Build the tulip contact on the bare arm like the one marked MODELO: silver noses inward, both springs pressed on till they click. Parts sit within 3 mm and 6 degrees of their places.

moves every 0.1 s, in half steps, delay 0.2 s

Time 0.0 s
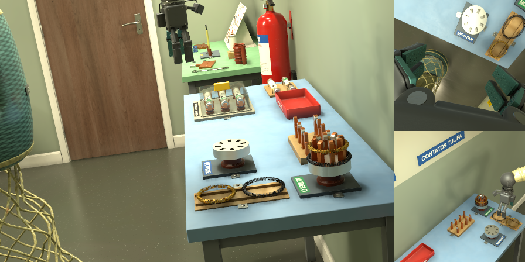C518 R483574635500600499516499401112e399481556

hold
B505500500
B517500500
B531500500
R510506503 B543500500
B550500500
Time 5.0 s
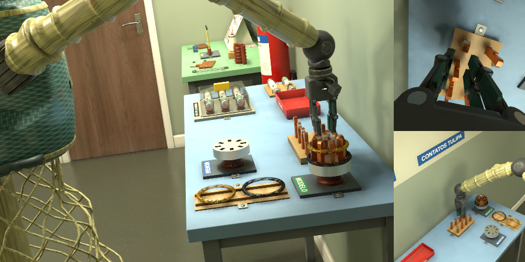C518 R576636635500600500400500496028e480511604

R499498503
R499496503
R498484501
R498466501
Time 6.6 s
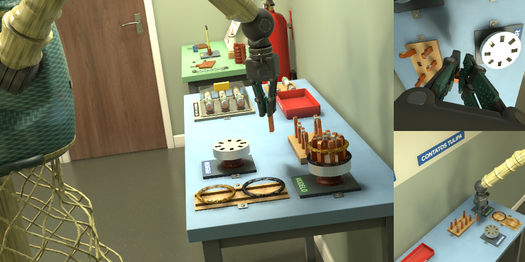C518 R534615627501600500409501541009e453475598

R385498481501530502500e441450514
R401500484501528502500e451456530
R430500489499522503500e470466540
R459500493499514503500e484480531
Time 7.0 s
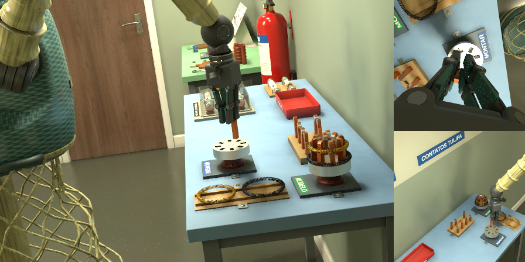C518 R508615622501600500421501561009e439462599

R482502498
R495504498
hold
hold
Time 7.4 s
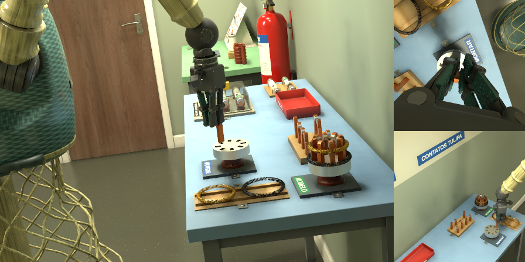C518 R500615621500600500426500568009e434457605

hold
hold
hold
R500508500
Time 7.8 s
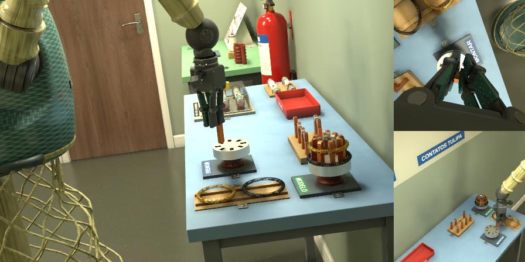C518 R500615621500600500426500568009e434457605

R501518502500502500500
R501520502
R500516500
R498512501
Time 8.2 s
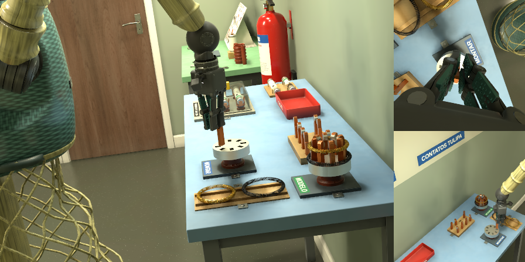C518 R500618621500600500427500568009e436458606

R498512501
R499516503
R501520502
R500518500
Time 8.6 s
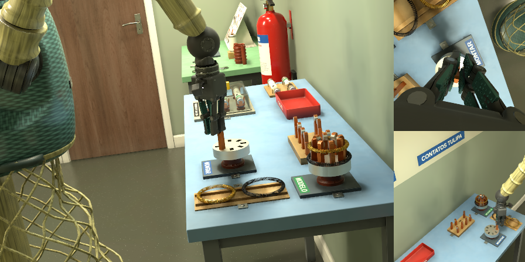C518 R500621621500600500427500568009e439460607

R500514500
hold
hold
hold
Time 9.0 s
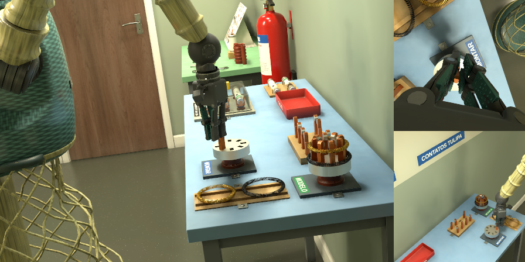C518 R500625621500600500427500568009e442462608

hold
R500500500500500500510
R500500500500500500506
hold
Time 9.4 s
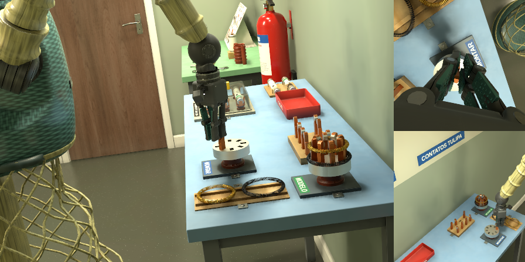C518 R500625621500600500427500568009e442462608

hold
R499496503
R499484503e488492491
R498472501e477486489
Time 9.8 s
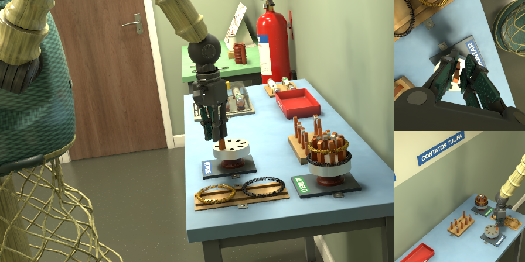C518 R500625621500600500427500568015e442462608

R500468500e474484492
R501468502500498500513e476486493
R512480509500494500500e492494496
R527494516500488500500e510506499
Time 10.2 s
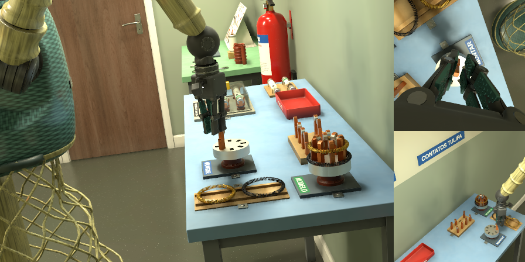C518 R500619621500600500427500568015e438460606

R552500533500478500500e528520501
R574502548500470500500e542532504
R593502560500466500500e556542508
R605504569500464500500e565550511
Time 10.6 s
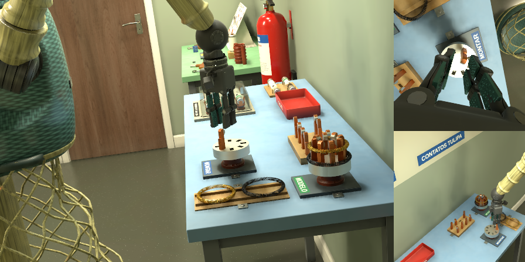C518 R508618626500600500419500558028e440461606

R610512571500462500500e571558515
R612522571499462498500e574568518
R612528571501462497500
R609532568501462497500
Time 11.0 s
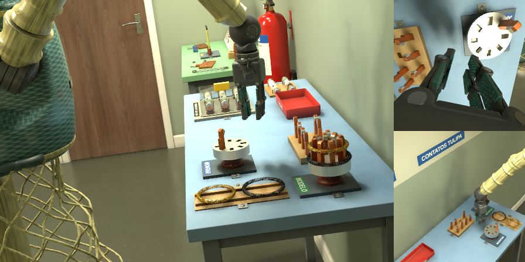C518 R531620641499600499406499534028e453471609

R599532563501464497500
R585530555501466497500e556570520
R559520541501474497500e540554511
R536512523501484497500
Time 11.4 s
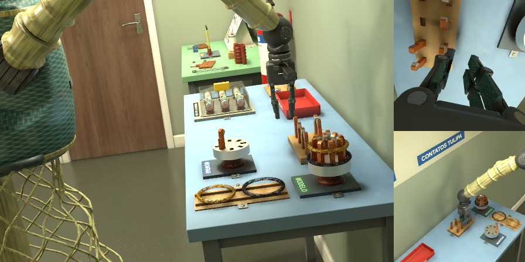C518 R554627655499600499400499507028e469488615

R516504509
R503500503
hold
hold
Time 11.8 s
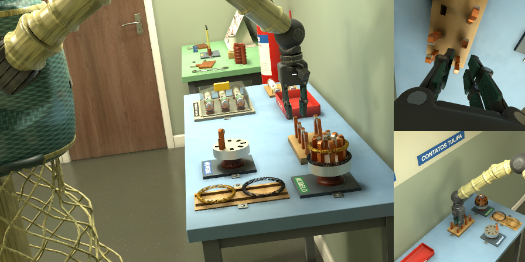C518 R561629659500600500400500497028e475496617

R501510502
R501522504
R501528502
R500528500
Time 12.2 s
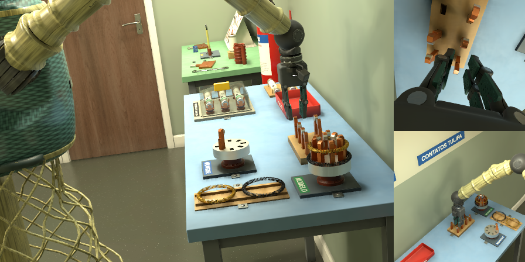C518 R561631660500600500400500497028e476497618

R500520500
R498512501500498500472
R498506501
hold
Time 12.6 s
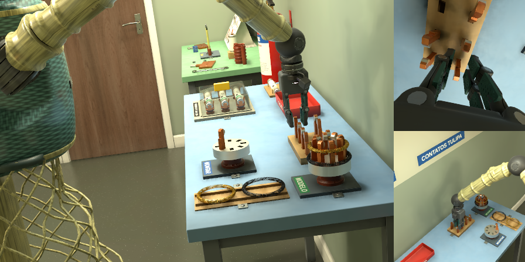C518 R561636660500600500400500497028e478500619

hold
R500498500
R500486500
R498468501e488484491
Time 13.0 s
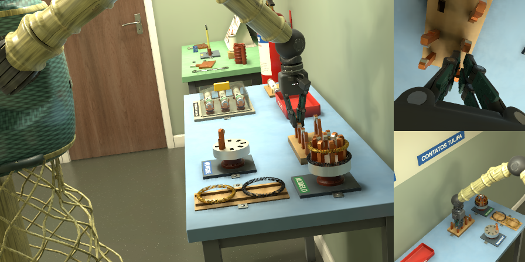C518 R561636660500600500400500496009e478500619

R496436499500494500500e479468482
R492412494500488500500e467456473
R476410481500476500500e459450457
R455428463500466500500e453452438
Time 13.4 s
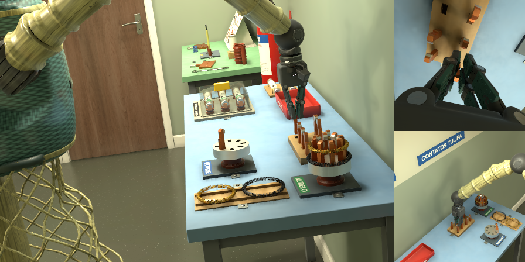C518 R560627659500600500400500493009e475496617

R434454441500462500500e447458421
R418480425500460500500e442466408
R407494416501458502500e440474402
R404498415499458503500e436480402
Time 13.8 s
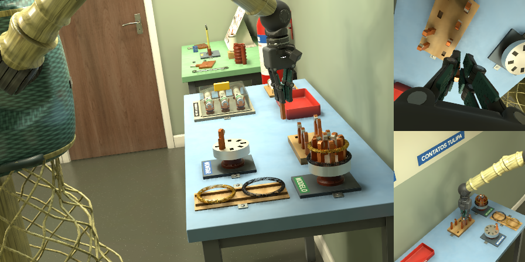C518 R549614649501600500405501468009e465486604

R407500416498460501500e434488403
R411500421498460501500e432494405
R427500437499464503500
R445502454499470503500
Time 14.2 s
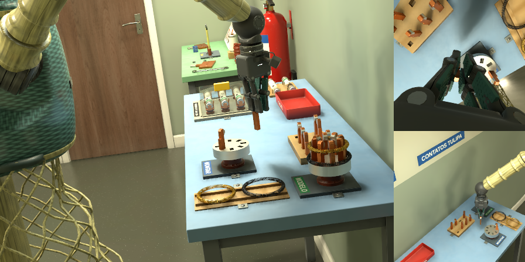C518 R529613631501600500419501441009e450481583

R470512475499482503500
R486518490
R497512497500498500500
R500502500
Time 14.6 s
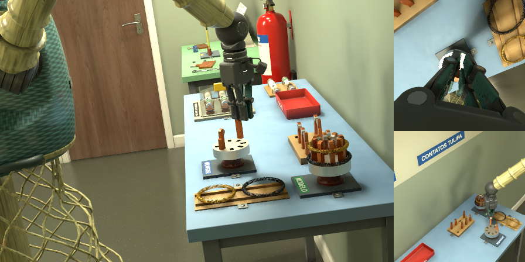C518 R519615622500600500432500427009e441481570

hold
hold
hold
hold
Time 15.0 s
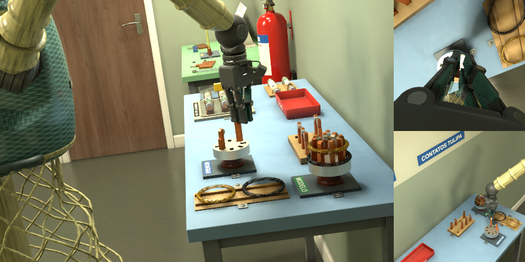C518 R519616622500600500432500427009e441481570

hold
R501498502
hold
hold
hold
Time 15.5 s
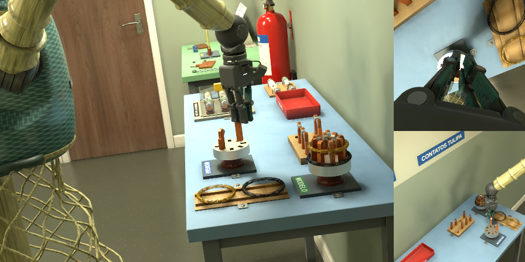C518 R519616622500600500432500427009e441481570

R497506499
R495514498
R497516499
R498514501e510510499
R499514503e510510499
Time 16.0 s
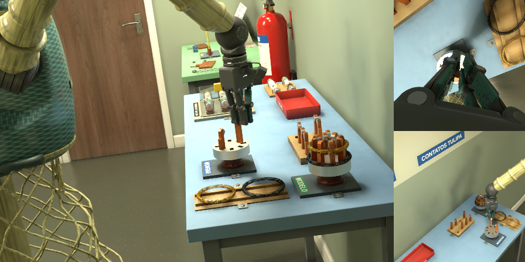C518 R519618621500600500432500427009e442482570

R498514501e509508501
R500516500e510508503
R500518500e510508505
R501518502e510508505
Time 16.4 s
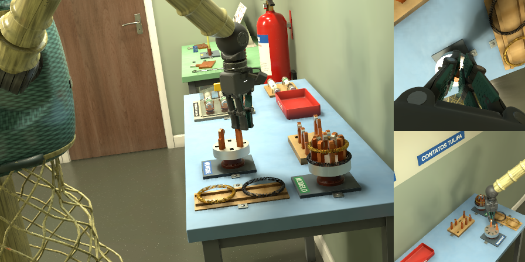C518 R519621621500600500432500427009e444483570

R499514503e510506503
R498506501e505502502
Re502502499
hold
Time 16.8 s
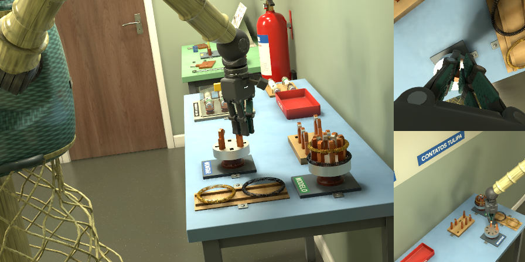C518 R519625622500600500432500427009e446485571

hold
R500500500500500500510
R500500500500500500506
hold
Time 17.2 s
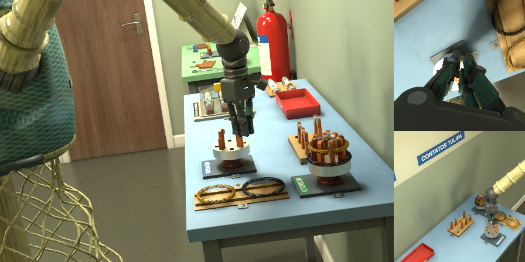C518 R519625621500600500432500427009e446485570

R499500503
R499498503
R499484503
R500470500
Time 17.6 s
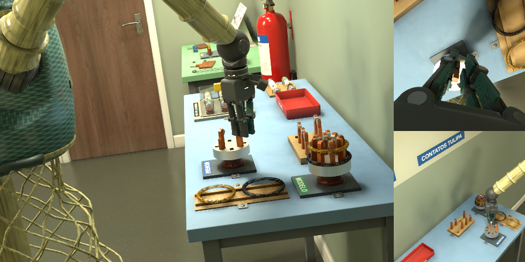C518 R519625621500600500432500427015e446485570

R498466501
R501468502498502501513
R515480501498508501500e499498503
R532494501500518500500
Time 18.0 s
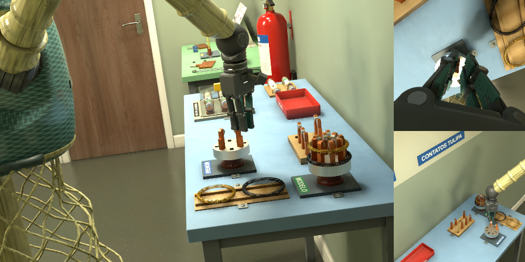C518 R519620621500600500432500427015e443483570

R559504500500534500500
R589508500500548500500e553516547
R613520502500554500500e568534554
R623530501500558500500e576546560
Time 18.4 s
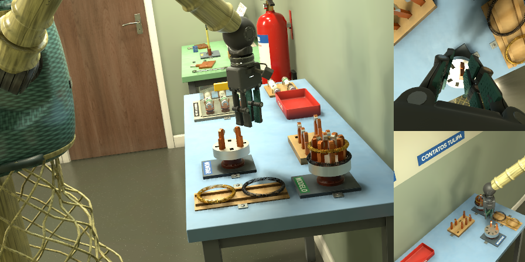C518 R526618621500600500422500437028e446483574

R616538499500558500500e575550562
R601540498499552498500e566550555
R570530501499540498500
R541516502501526497500
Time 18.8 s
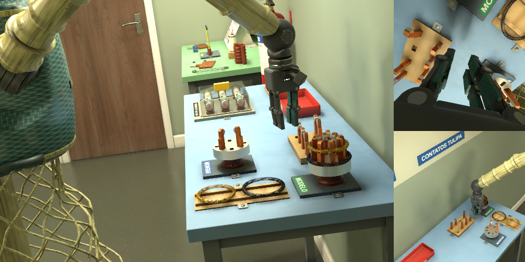C518 R551624622499600500403499475028e462492586

R517506500501512497500
R504500499499504498500
hold
hold
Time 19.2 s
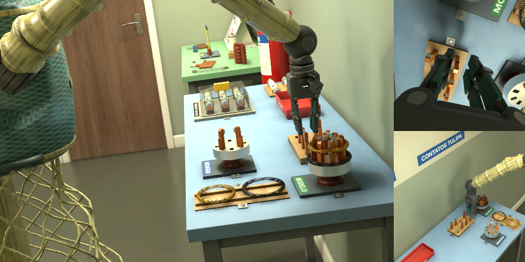C518 R562629622499600500400499496028e469499592

hold
hold
hold
R497498499
hold
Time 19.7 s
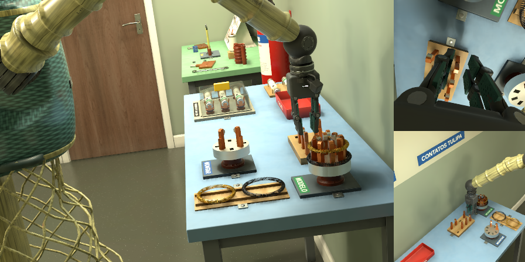C518 R562629622500600500400500496028e469498593

hold
R501500502
R501502502
R501510502
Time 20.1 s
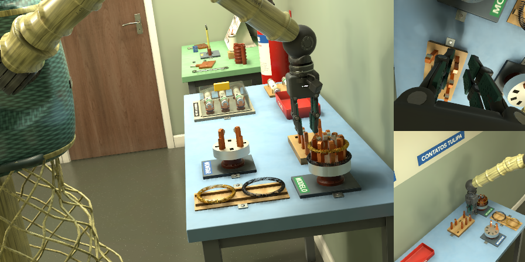C518 R562629621500600500400500496028e469498592

R502520499
R502528499
R500530500
R499524503
